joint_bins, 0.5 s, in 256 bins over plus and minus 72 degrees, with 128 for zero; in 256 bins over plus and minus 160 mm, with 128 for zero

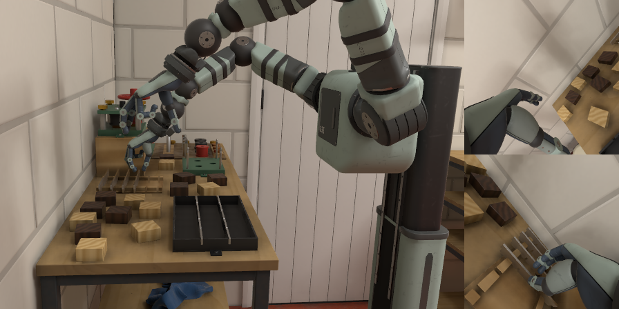R joints 123 37 33 93 30 6 -36, 603 -280 63, 0 0 -100, 100 0 0, 13, tips 13 26 105, 20 52 106, 6 52 105, -8 33 56. L joints 153 21 39 105 45 -13 -12, 540 155 253, 0 0 -100, -100 0 0, 81, tips 13 11 103, 20 -89 104, 6 -89 105, -8 -34 56. Torso joints 715. Base. Camera 489 1058 404, -12 -97 -22, -99 11 3

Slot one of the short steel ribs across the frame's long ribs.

124 128 127 124 124 127 125 43 128 128 128 128 128 128 128 128 128 128 128 128 128 128 128 128 128 128 128 255 128 128 128 128 128 128 128 128 128 128 128 128 128 128 128 128
